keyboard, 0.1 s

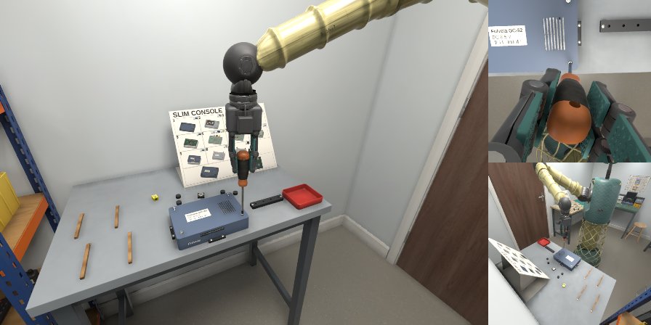R -1 255 518, 0 100 0, 99 0 12, 31. Base. Camera 472, 0 44 90, 100 -1 0

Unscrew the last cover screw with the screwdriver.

> w1 q11 x9
